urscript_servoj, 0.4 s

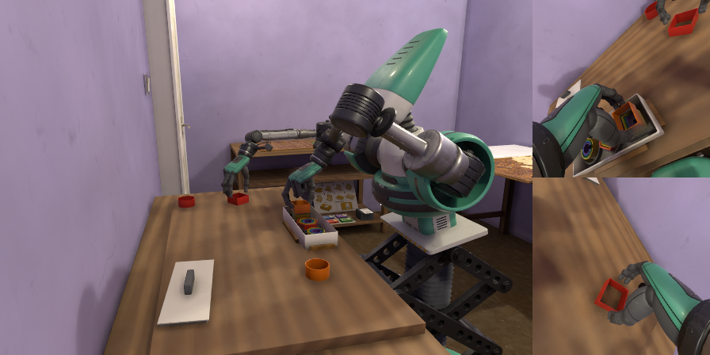R joints 124 84 -109 100 106 -56 -23, 540 -377 888, 1 0 -100, 82 57 1, 67, tips 15 7 124, 24 89 125, 6 88 125, -10 40 66, -22 39 60. L joints 137 2 -102 117 81 -82 115, 371 -114 911, 1 2 -100, -100 1 -1, 46, tips 15 -14 124, 24 -76 126, 6 -76 125, -10 -43 56, -22 -41 51. Torso joints 156. Base. Camera 681 980 1282, -18 -95 -24, -98 19 -3
servoj([2.1723, 1.4654, -1.9002, 1.7453, 1.8460, -0.9740, -0.3982]) # right
rq_move(77) # right
set_thumb([0.015, 0.007, 0.124]) # right
set_index([0.024, 0.089, 0.125]) # right
set_middle([0.006, 0.088, 0.125]) # right
set_ring([-0.010, 0.040, 0.066]) # right
set_little([-0.022, 0.039, 0.060]) # right
servoj([2.3940, 0.0346, -1.7716, 2.0467, 1.4159, -1.4314, 2.0110]) # left
rq_move(132) # left
set_thumb([0.015, -0.014, 0.124]) # left
set_index([0.024, -0.076, 0.126]) # left
set_middle([0.006, -0.076, 0.125]) # left
set_ring([-0.010, -0.043, 0.056]) # left
set_little([-0.022, -0.041, 0.051]) # left
set_torso([0.156])
set_base([0.000, 0.000, 0.0000])

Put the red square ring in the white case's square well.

servoj([2.1409, 1.4654, -1.9101, 1.7430, 1.8448, -0.9345, -0.4130]) # right
rq_move(109) # right
set_thumb([0.015, 0.012, 0.124]) # right
set_index([0.024, 0.081, 0.125]) # right
set_middle([0.006, 0.082, 0.125]) # right
set_ring([-0.010, 0.041, 0.066]) # right
set_little([-0.021, 0.039, 0.060]) # right
servoj([2.3686, 0.0170, -1.8007, 2.0495, 1.3791, -1.4141, 2.0323]) # left
rq_move(172) # left
set_thumb([0.015, -0.027, 0.122]) # left
set_index([0.023, -0.070, 0.125]) # left
set_middle([0.006, -0.070, 0.124]) # left
set_little([-0.021, -0.041, 0.051]) # left
set_base([0.000, 0.000, -0.0001])
